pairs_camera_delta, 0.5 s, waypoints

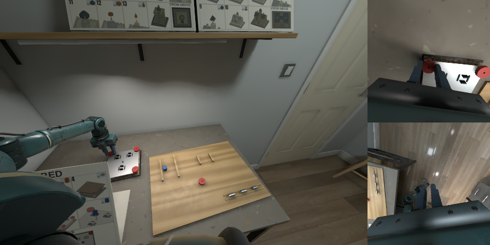R 526 253 179, 1 82 58, 65 43 -62, 12. L -417 173 700, 0 82 58, 99 -8 11, 31. Base. Camera 591, 0 -82 -58

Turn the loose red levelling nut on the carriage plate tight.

R: position x=+0 y=+0 z=+0 | L: position x=+0 y=+0 z=+0 rotation rx=+0.0 ry=-32.0 rz=-22.6 grip=+11 | base forward=+0 left=+0 turn_left=+0.0
